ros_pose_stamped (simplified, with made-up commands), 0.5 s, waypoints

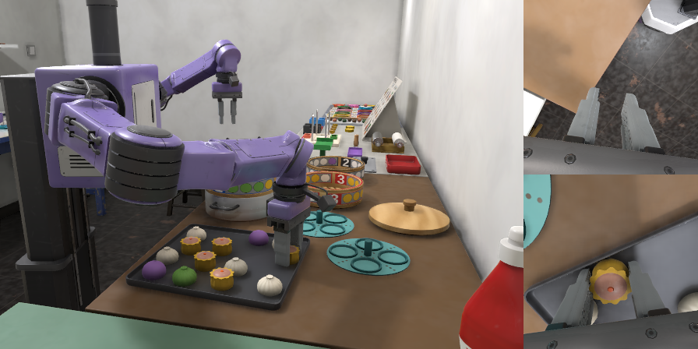R 458 -216 910, 0 0 -100, -53 -85 0, 42. L 293 410 1093, 0 1 -100, -99 -15 0, 29. Base. Camera 396 -1025 1303, 1 96 -27, 100 -1 0
right_pose: {position: {x: 0.4577, y: -0.2160, z: 0.9096}, orientation: {x: -0.961, y: 0.276, z: 0.000, w: 0.000}}
right_gripper: {position: 0.0418}
left_pose: {position: {x: 0.2925, y: 0.4104, z: 1.0928}, orientation: {x: -0.758, y: 0.652, z: 0.002, w: 0.002}}
left_gripper: {position: 0.0287}
base: {forward: 0.0000, left: 0.0000, turn_left: 0.000}

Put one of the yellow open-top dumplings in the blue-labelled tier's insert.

right_pose: {position: {x: 0.4573, y: -0.2158, z: 0.9320}, orientation: {x: -0.961, y: 0.276, z: 0.000, w: 0.001}}
right_gripper: {position: 0.0388}
left_pose: {position: {x: 0.2926, y: 0.4106, z: 1.0927}, orientation: {x: -0.758, y: 0.652, z: 0.002, w: 0.002}}
